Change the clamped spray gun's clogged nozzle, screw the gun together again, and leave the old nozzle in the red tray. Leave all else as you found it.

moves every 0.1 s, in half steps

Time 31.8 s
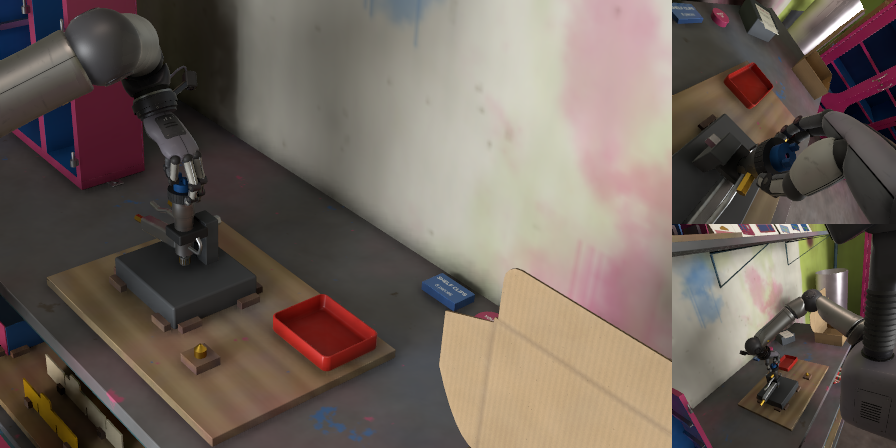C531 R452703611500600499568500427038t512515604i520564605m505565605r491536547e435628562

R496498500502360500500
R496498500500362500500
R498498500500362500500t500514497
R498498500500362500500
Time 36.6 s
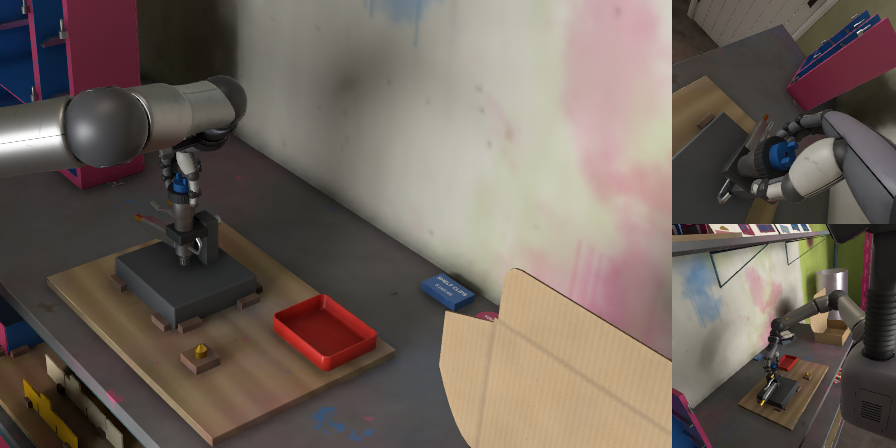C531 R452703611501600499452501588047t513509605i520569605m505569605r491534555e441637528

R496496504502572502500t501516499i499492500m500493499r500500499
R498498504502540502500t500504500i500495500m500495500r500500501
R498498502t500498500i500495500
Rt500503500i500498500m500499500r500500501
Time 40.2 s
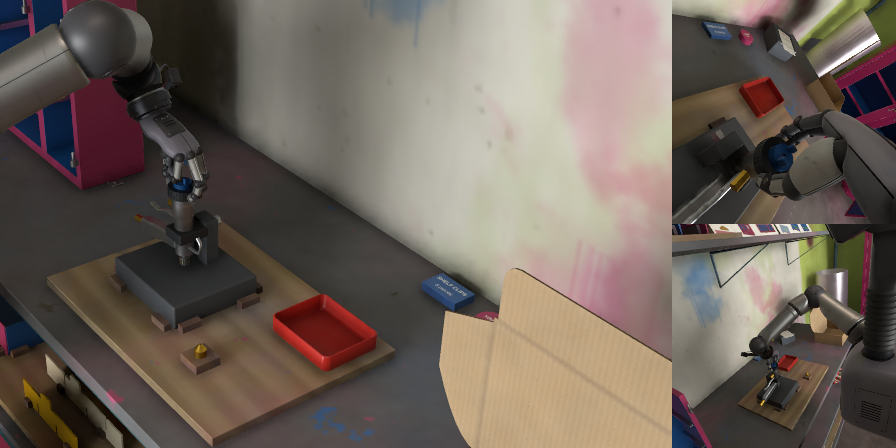C531 R452702611500600500575500434038t512514605i520565606m505565605r491536547e434625559

R498502500t500499500i500501500m500501500
Rt500498500i500502500m500502500
Rt500497500i500503500m500503500
R496498500502500496500t500496500i500504500m500504500
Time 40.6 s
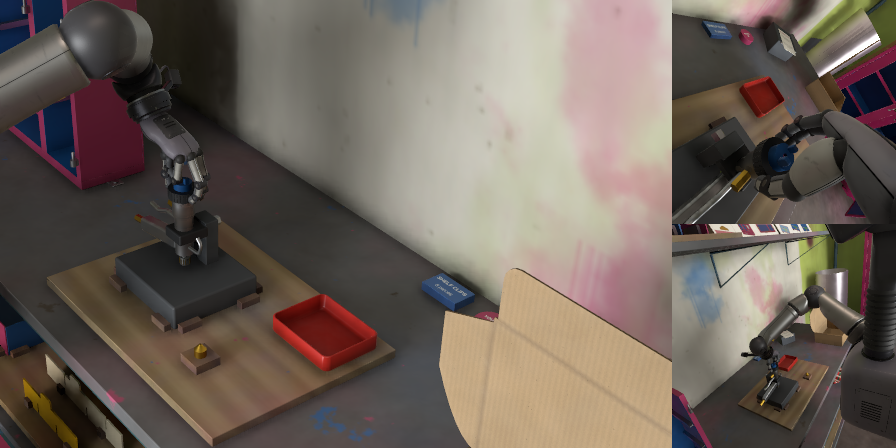C531 R452703611500600500575500434043t512511605i520567606m505567605r491536547e434625560

R496494500506502494500t500490500i500510500m500510500r500499504
R494488500514504486500i500508500m500508500r500498505
R494482498521506477500r500498506
R494478496527508471500t501498500r500499505
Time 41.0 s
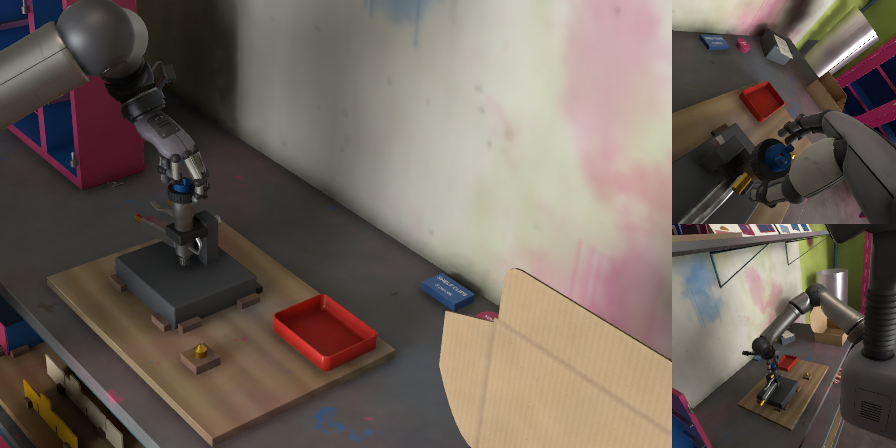C531 R452701611509599508574499432061t512502605i520576606m505576605r491534553e434624558

R492476496529510469500
R490476494531510467500r500500502
R486476492531510467500
R482474488531510465500
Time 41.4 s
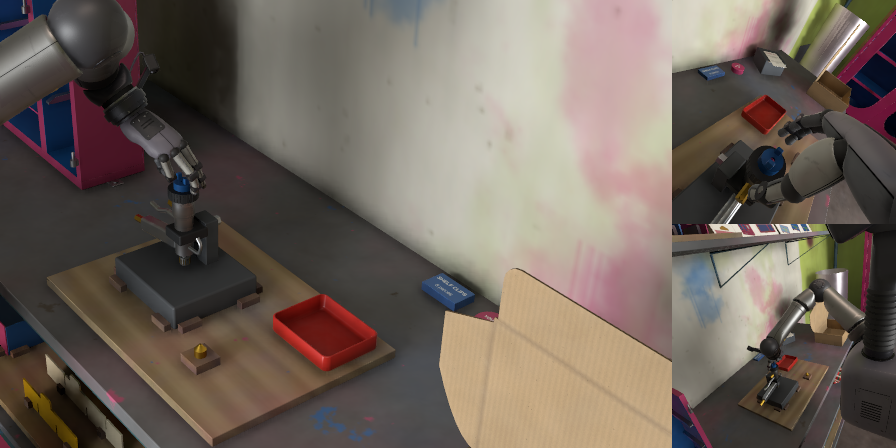C531 R451697611527593524569498428061t513502605i520576606m505576605r491534555e433620554

R476476485531510465500
R474476483531512465500
R472478483531510467500
R472476483531510467500
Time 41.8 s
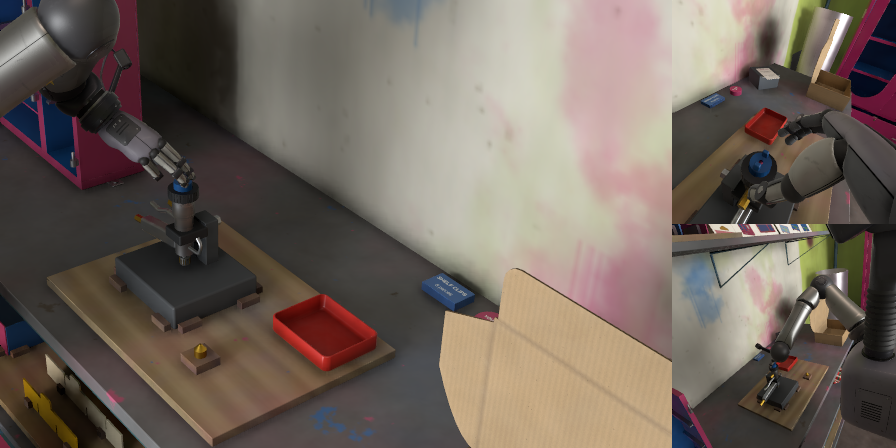C531 R448693608546580538565498424061t513502605i520576606m505576605r491534555e431616553

R472478483529510469500
R478482487523508473500
R484486490517506480500
R490492494510504488500
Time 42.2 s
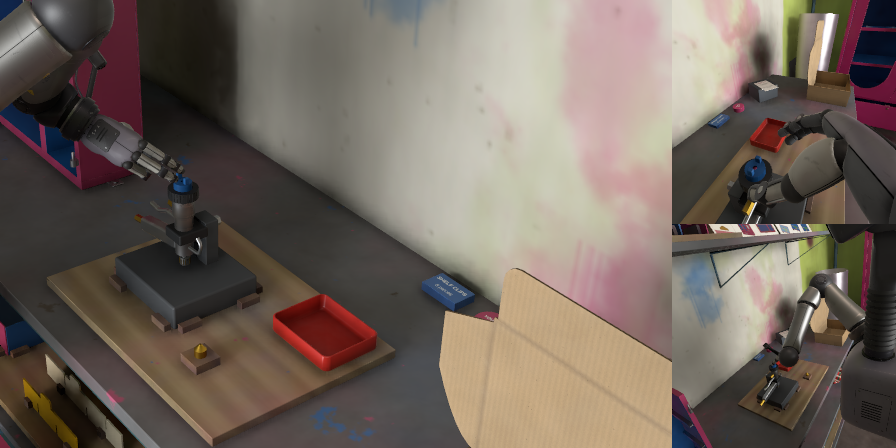C531 R445689606559567545561500421061t513502605i520576606m505576605r491534555e429615555

R494496498
hold
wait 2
Ri500501500
Rt500497500i498504500m499489497
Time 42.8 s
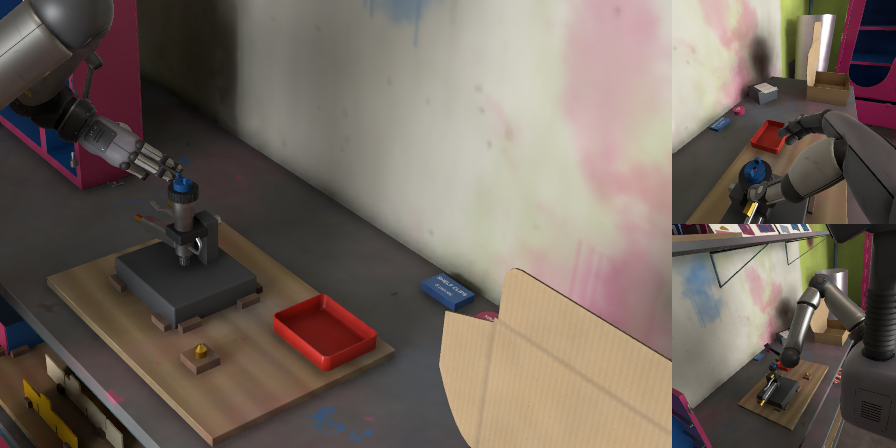C531 R444689606560566545560500420062t513502605i520576606m505576605r491534555e429615556

Rt500493500i496509500m499471485
Rt500490499i495511499m500466469
Rt500491498i495508498m501474462
hold
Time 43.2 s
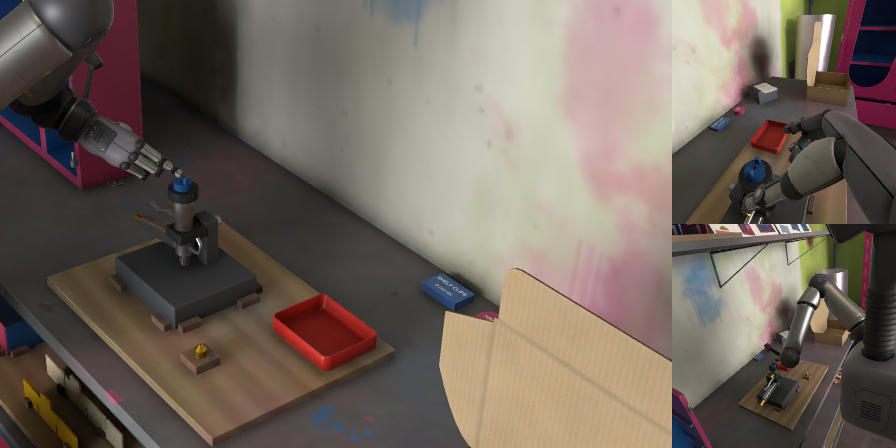C531 R444689606560566545560500420059t513494604i516587605m504543582r491534555e429615556

Rt500497499i498502499
hold
Rm500500499
hold
R500502502t500514502i500492502
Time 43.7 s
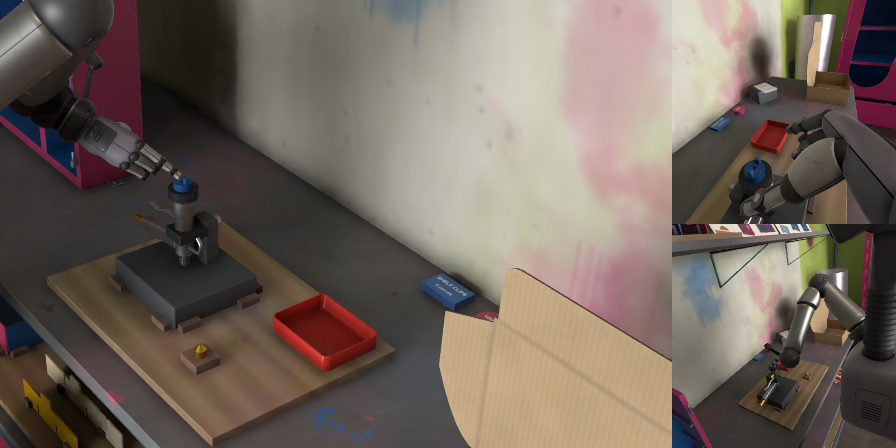C531 R444689606560566545560500420061t513489603i513589604m505536563r491534555e429615556

R506508506500502500500t500517502i500488502
R514518512500504500500t500515501i500489501
R522530517t500511500i500489500
R527536519500504500500t500504500i500490500
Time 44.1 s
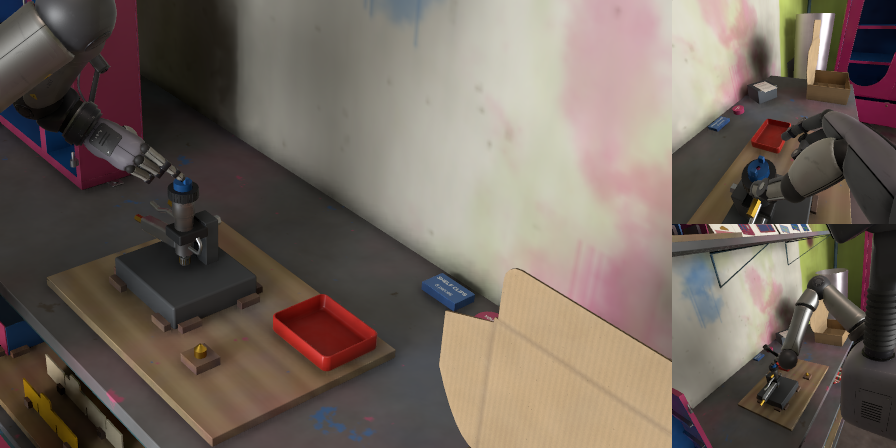C531 R447692607561566544559500419036t513507605i513575606m505536563r491534555e429616558

R527536519500504500500t500506500i500491500
R520528515t500508499i500496500m500500499
R512518510t500501500
R506510506t500506500i500492500
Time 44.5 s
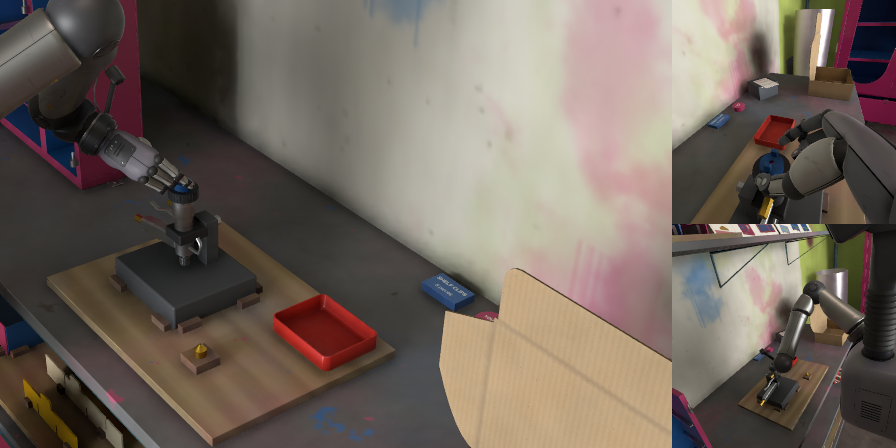C531 R451697610561566543558500418025t513514604i513567606m505537562r491534555e431620561

Rt500510500i500488500
Rt500511500i500487500m500500501
R498500500t500507500i500493500
Rt500500499i500496499
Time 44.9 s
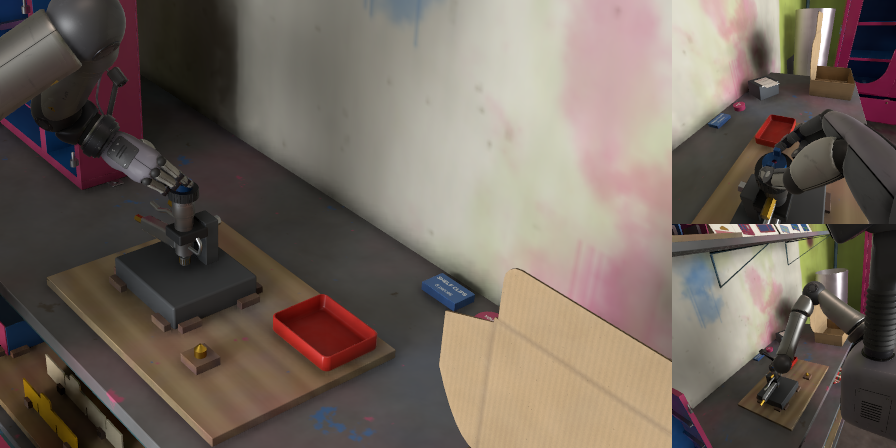C531 R451698610561566543558500418012t513521605i513556606m505536563r491534555e431620562

Rt501511497i502487496m500500499r500500499
R498498500t502521493i504478491m500500497r500500497
R498494500t503528489i505473488
R498492500i503474488m500500497
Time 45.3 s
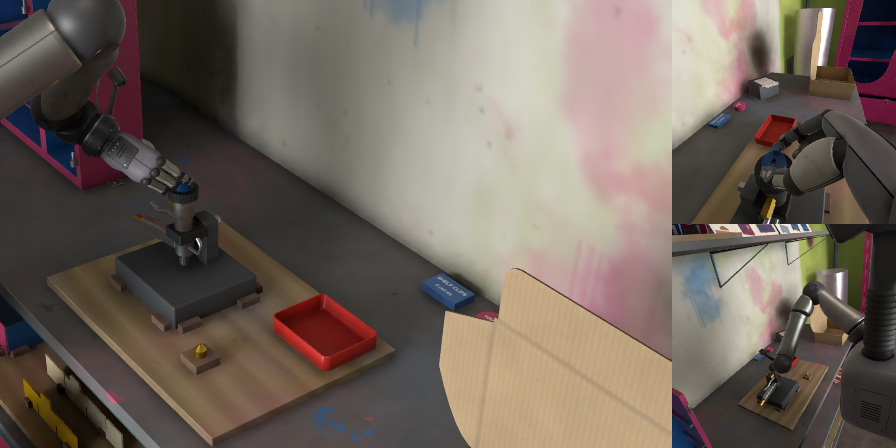C531 R451698610561566543558500418010t512522604i514554605m505537560r492534553e431620562

R498490500t504527489m500500497r500500498
R498490500r500500498
Rm500500497r500500498
hold
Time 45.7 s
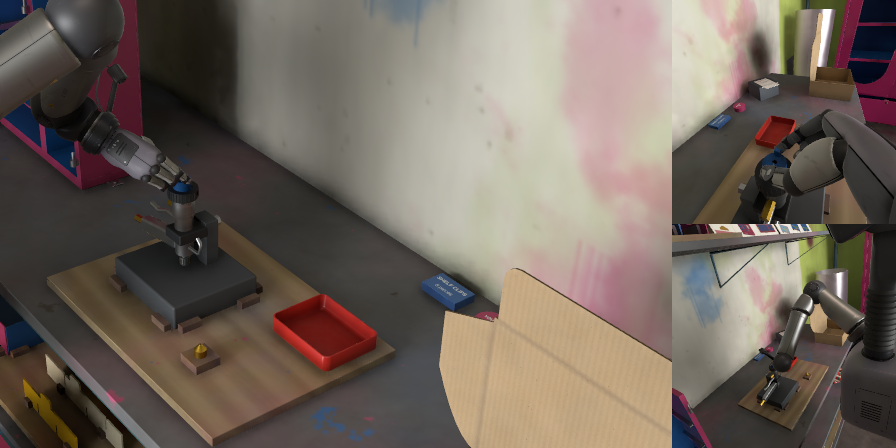C531 R451696610561566543558500418010t513522604i513554605m506537556r492534550e431620561

R498496502m500500497r500501498
R498496502
R498494502
R496494500m500501498r500501498
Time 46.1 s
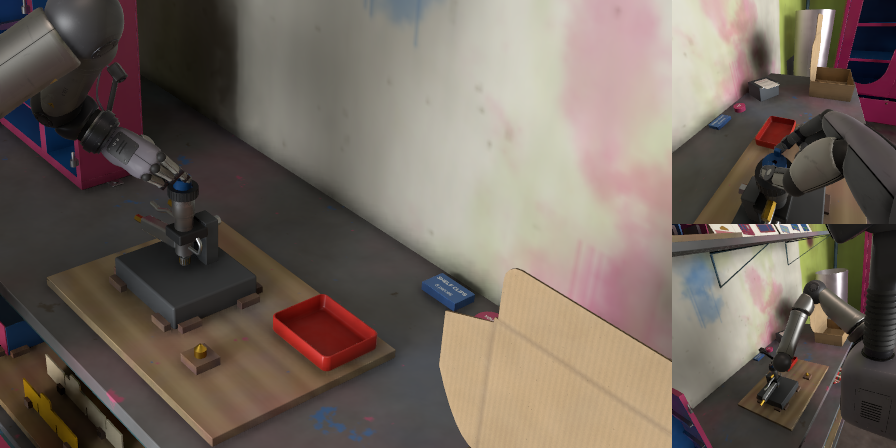C531 R451696610561566543558500418010t513523604i513554605m506537554r491535549e430619561

R496490500
hold
hold
R498496500
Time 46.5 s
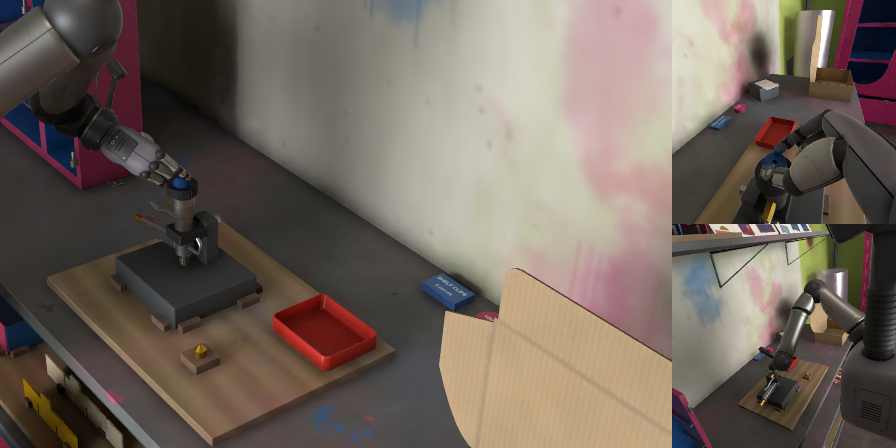C531 R451695610561566543558500418010t513523604i513554605m506538553r491535547e430619560

hold
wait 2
R498490502t502524491i505476490r500501500
R498480502t501523492i504477491
R498464500t501522492i504478491
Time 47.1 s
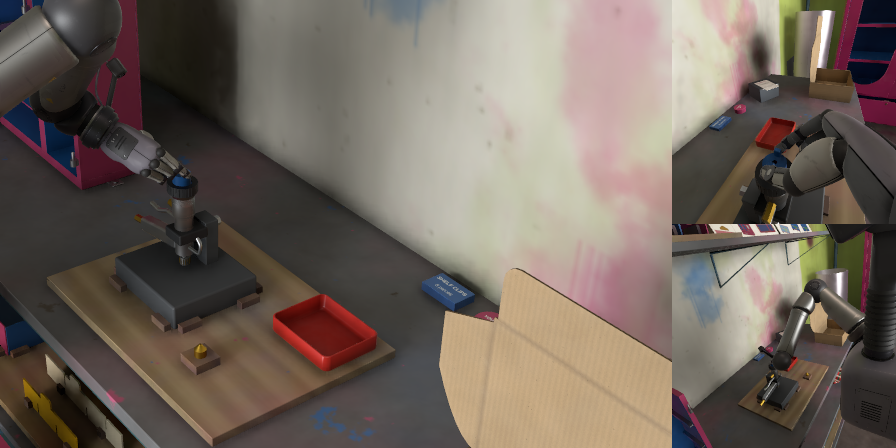C531 R451694610561566543558500418011t513523604i513554605m506538553r491536547e430618560

R502452494t502521493i504479492
R515454478
R531468455t506519494
R550496431
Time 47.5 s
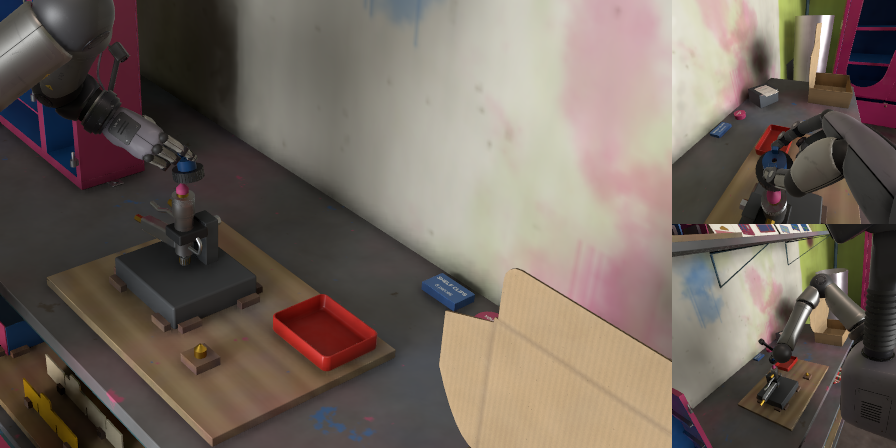C531 R453687607561566543558500418010t510523604i518554606m506538553r491536547e429614553

R562522412
R564552410
R560576412t506519494i498480492
R554596421
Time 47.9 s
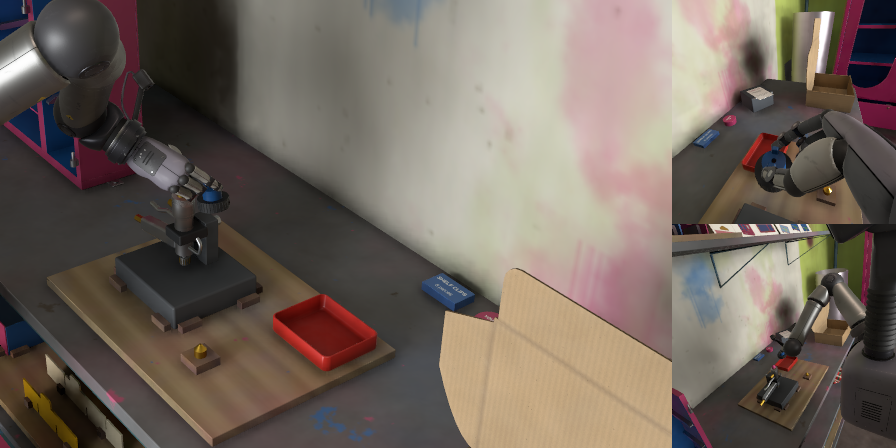C531 R464693593561566544558500418010t512523604i517554606m506538553r491536547e433617540

R550606427t507519494
R548612429t504520494i503482493
R548612429
R546612431t499520493
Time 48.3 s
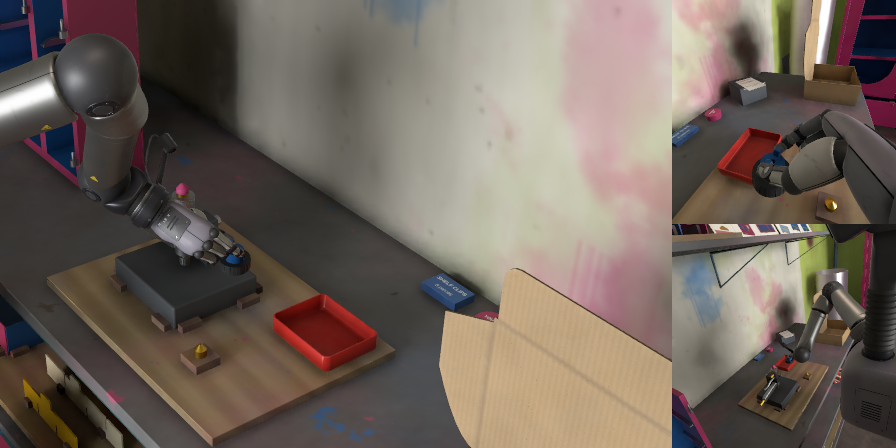C531 R473712581561566544558500418011t517522604i513554605m506538553r491536547e438627536

R544610435t499519494
R535604445i502481493
R525596457
R513578474
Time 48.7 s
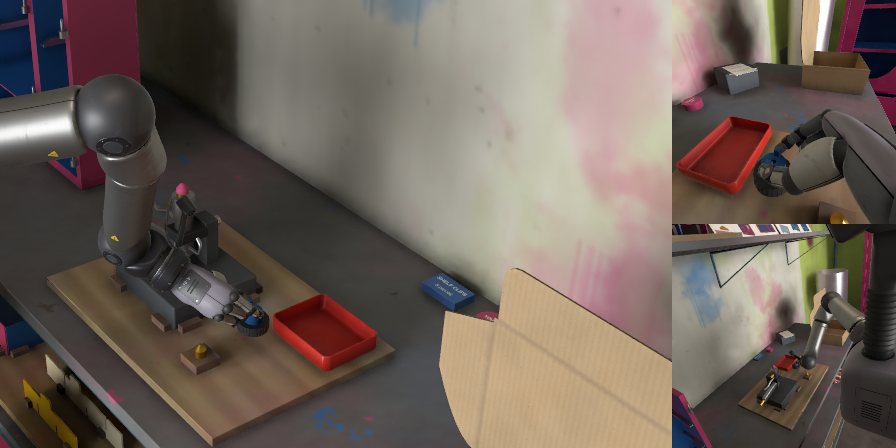C531 R480730571562566543558500418011t516522604i513554605m506538553r491536547e442639536

R506560488
R502538498
R498522500t499515496i502485495
Rt500505499i501495499
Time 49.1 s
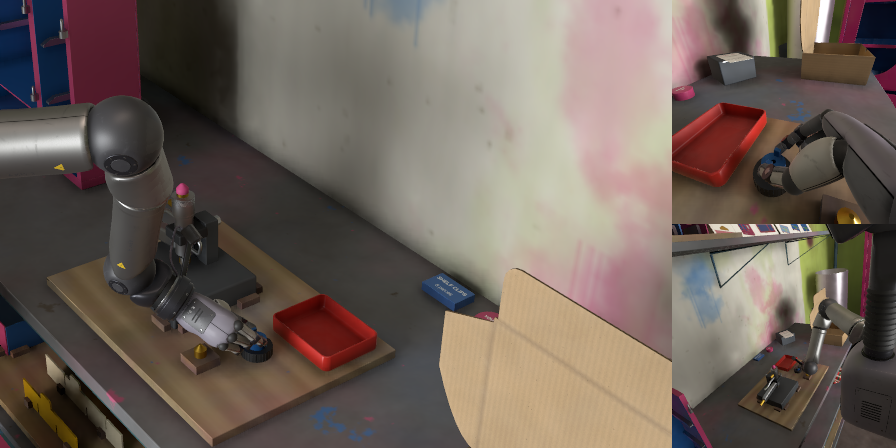C531 R481738570561566543558500418011t516522604i513554605m506538553r491536547e444645538

Rt500499500i500501500
Rt501498500i500502500
Rt500497500i500503500
Rt500496500i500504500
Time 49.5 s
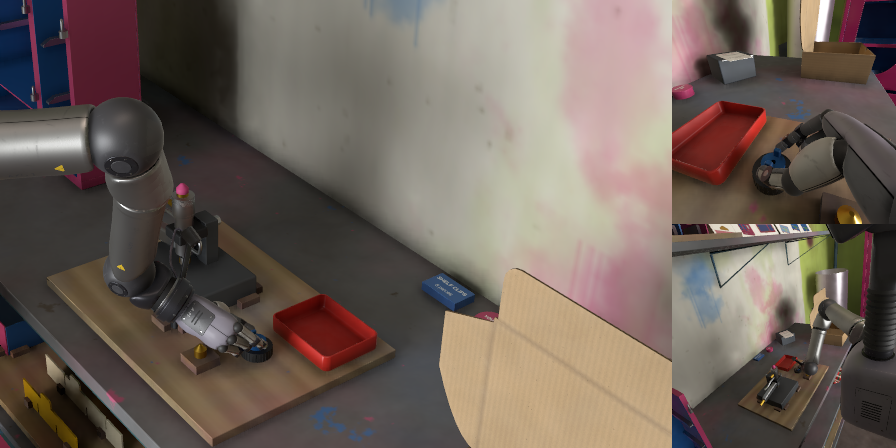C531 R481739570561566543558500418015t516520605i512557605m506538553r491536547e444646539

Rt499490500i500511500m500499504r500499504
Rt498491500m500500505
Rt498495500m500500505r500499504
Rm500500505r500499504
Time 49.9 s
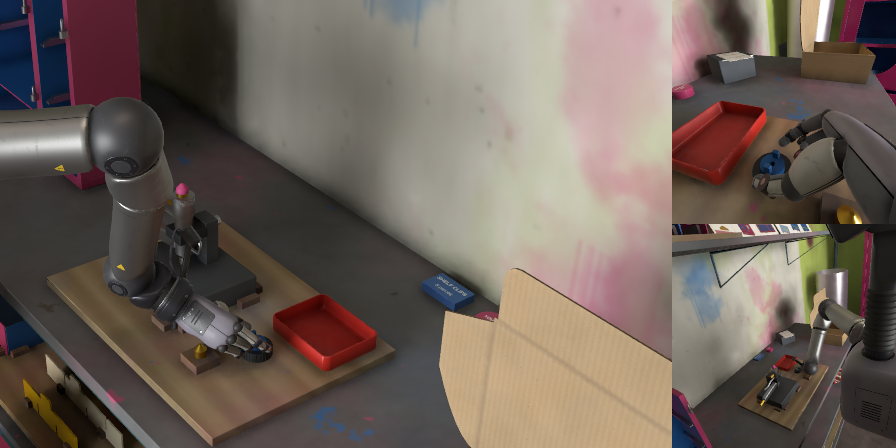C531 R481739570561566543558500418029t514511605i512567606m506537557r491535551e444646539

Rm500500504r500499504
Rt499500500m500500504r500499503
hold
hold
R498492500
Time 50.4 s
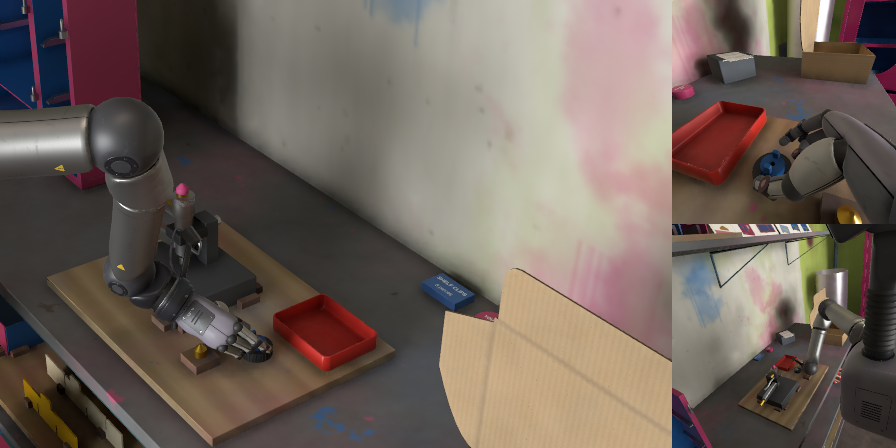C531 R481739570561566543558500418029t513511605i512568606m506537562r492534555e444646539

R494482500
R488462502
R480446507t500499500i500501500e491464474
R466430519500496500500
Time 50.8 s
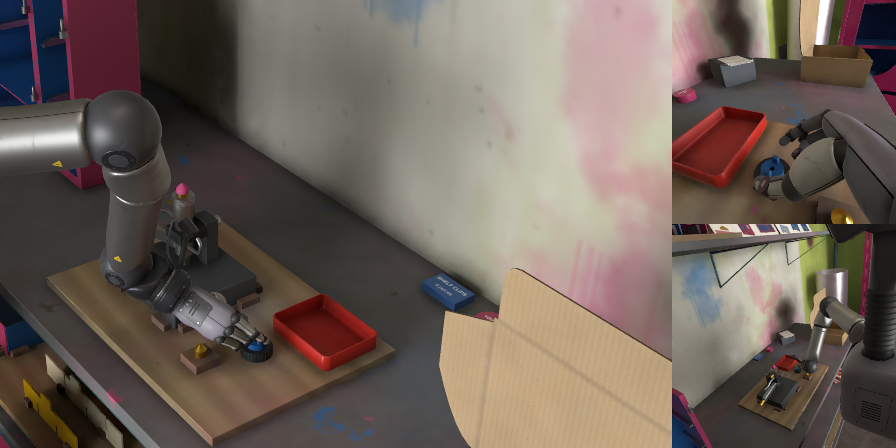C531 R479734570561566544558500418029t513510605i512568605m506537562r492534555e443642537

R455420535500494500500
R443412551500490498500
R434408562500490498500
R430408566500488500500
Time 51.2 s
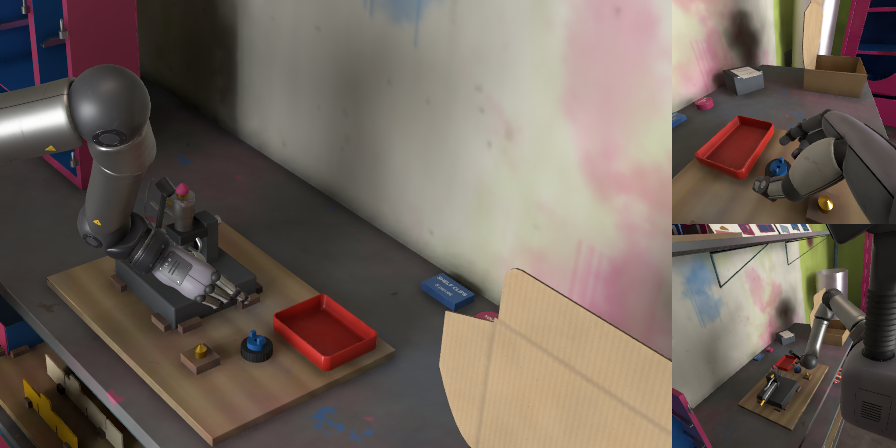C531 R471720577560566546561500421030t513510605i512568605m506537562r492534555e440633535

R430408568500488500500
R430410568500488500500
R430414570500488500500
R434426574500488500500
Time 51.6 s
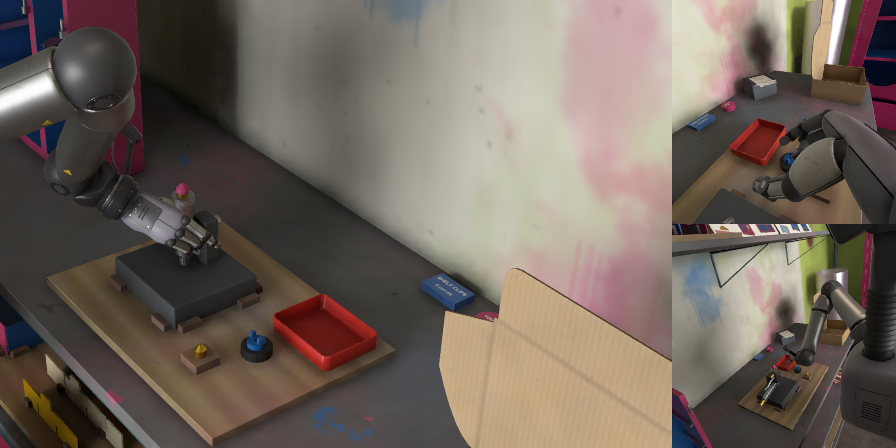C531 R459705588556566550566500425030t513510605i512568605m506537562r492534555e436624539

R438442576500488500500
R446460575500488500500
R454474573500488500500
R465484559
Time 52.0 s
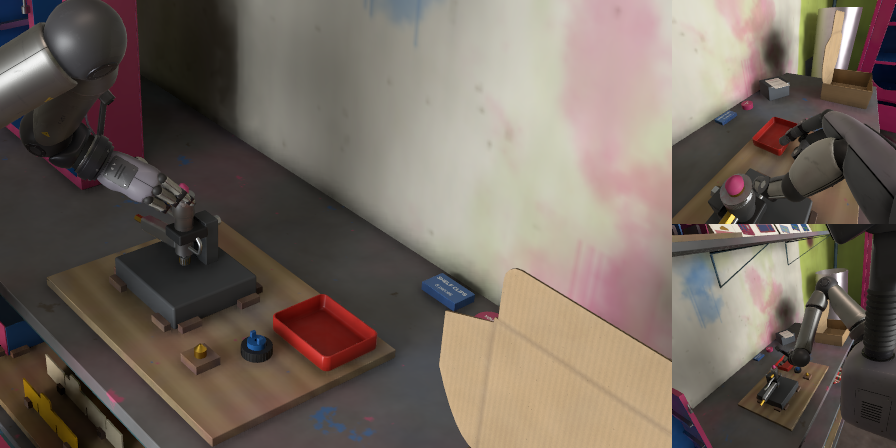C531 R451698599553566553571500429030t513510605i512568605m506537562r492534555e433619547

R473490545500494500500
hold
hold
R496498504
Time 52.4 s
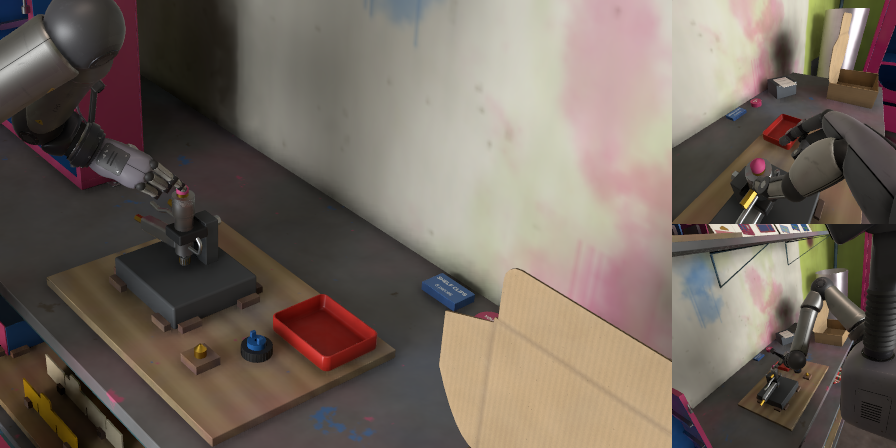C531 R447696606551566555573500432030t513510605i512568605m506537562r492534555e432619552

hold
hold
hold
R502504504t500505500i500495500
R506510508
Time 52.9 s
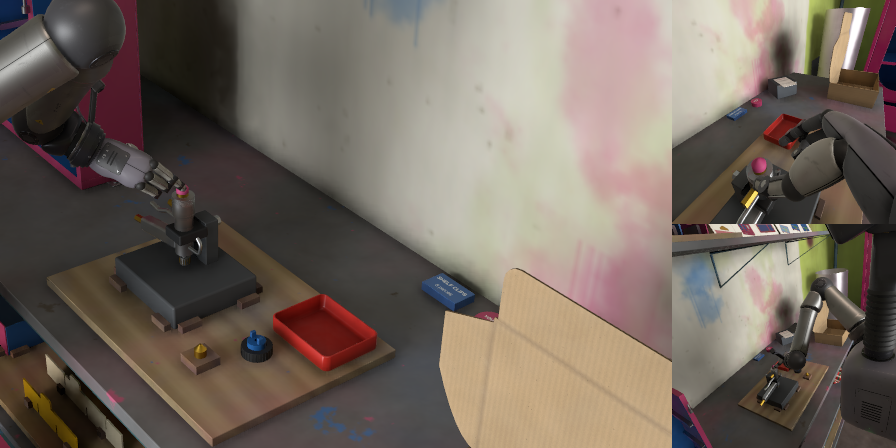C531 R447697606551566555573500432027t513512605i512566606m506537562r492534555e432619552

R514518514t500505500i500495500
R518524518
R518526518t500508499i501491499m500500498r500500499
R514522516t500504500i500495500m500499500r500500501
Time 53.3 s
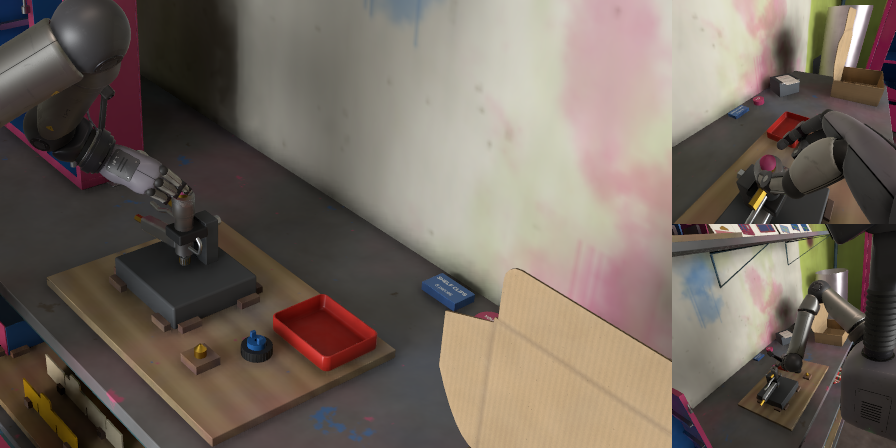C531 R450701609551566555573500432017t513518604i513559605m506537562r492534555e433621555

R510516512t500504500i500495500
R504510508t500503500i500496500r500500501
R502506504t500504500i500495500
Rt499504500i500495500
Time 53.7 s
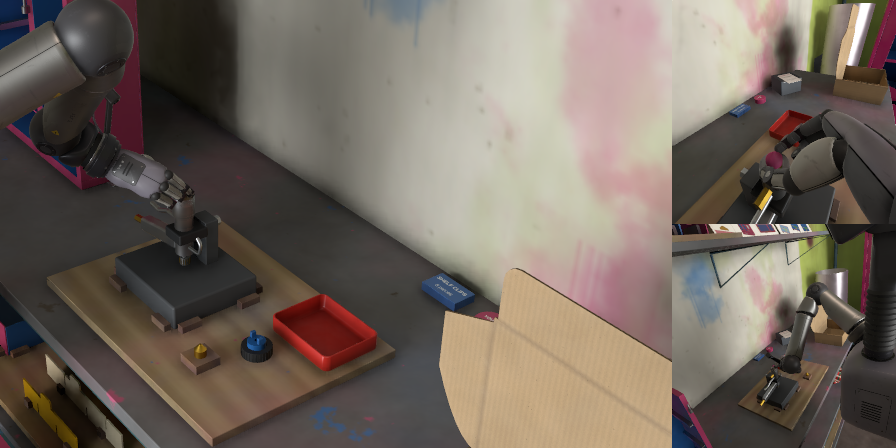C531 R451703610551566555573500432010t513522604i513554605m506536562r492534556e434623556

Rt499504500i500495500
Rt500504500i501495500
Rt500501500i500498500
Rt500507498i501492497m500501499r500500499
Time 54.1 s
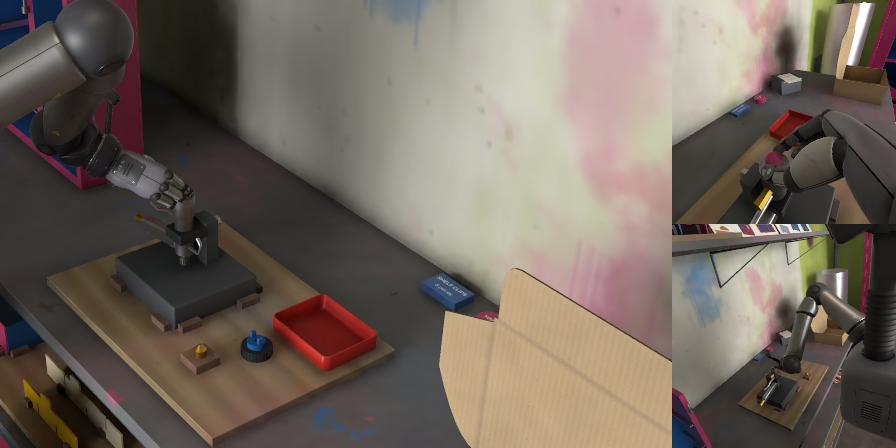C531 R451703610551566555573500432007t513524605i513551606m506536562r492534556e434623556

Rt501514496i502486495m500500497r500500497
Rt502517494i503484493
Rm500500497
R496494502t501512496i502488496m500500497r500500498
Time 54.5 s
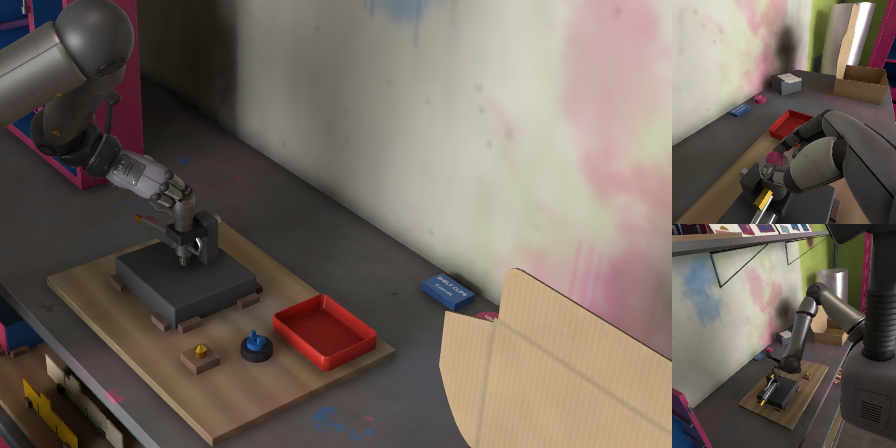C531 R451703610551566555573500432005t513525604i513550605m506536559r492534553e434623556

R498488502t500508498i501493498r500500498
R498476500m500500497r500500498
R506468496i501492498r500500498
R518462490t501508498m500500497r500500498
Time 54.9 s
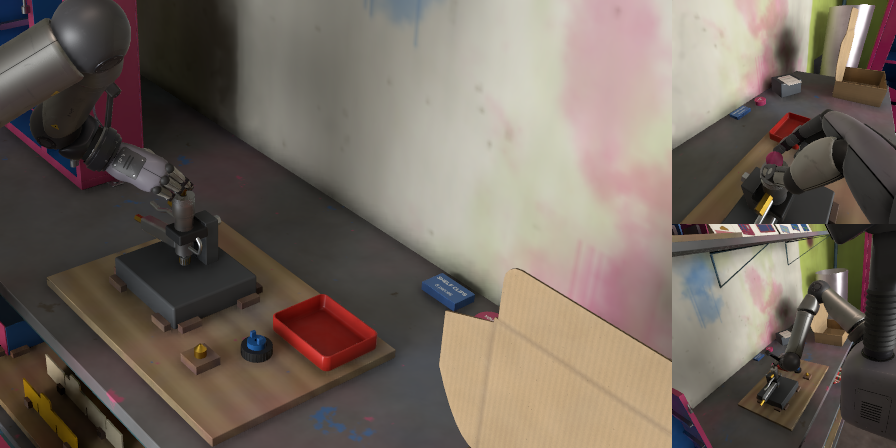C531 R452699610551566555573500432006t512525604i513551606m506537556r492534550e433621555

R541468477
R567480464
R589500452m500501499r500501499
R599520445e518524426
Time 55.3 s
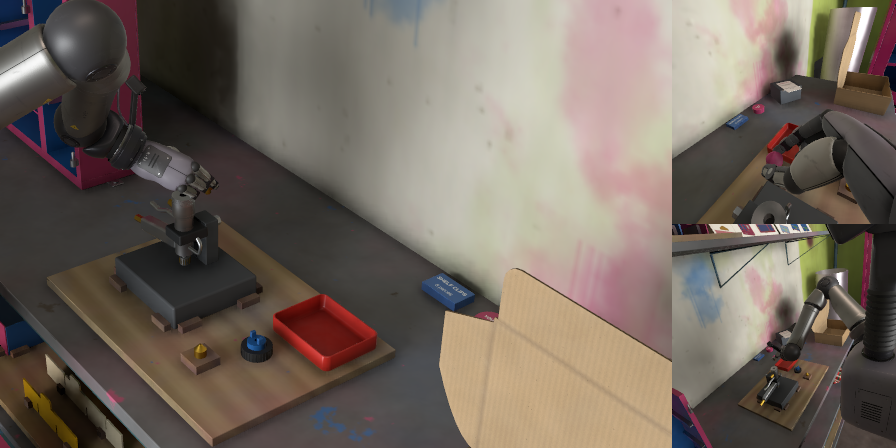C531 R463697604551566555573500432006t512525604i513551606m506537554r492534549e434619545

R601540443
R599558445
R597568446t502509498i502490497r500501499
R597574448t502511497i502488496
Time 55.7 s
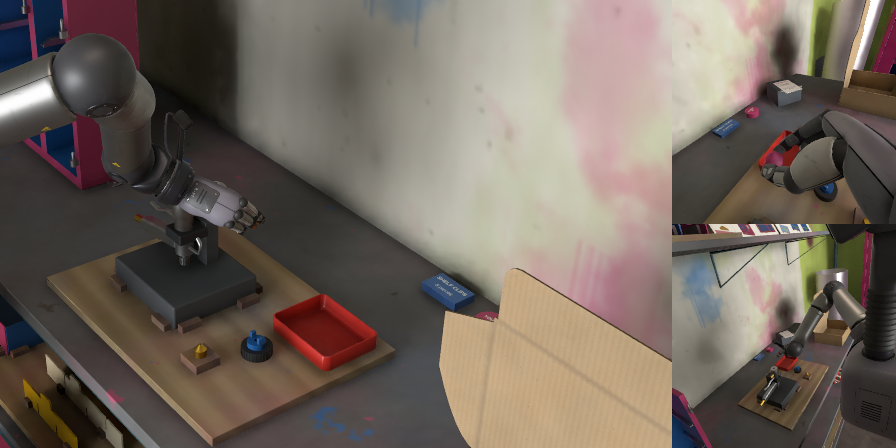C531 R480706595551566555573500432007t513525604i513550606m506538553r492535548e437626535

R595574448t502513496i502487495m500500499r500501499
R595574448t502515495i502485494
R591572448t502517495i503484494
R587568450i503484493
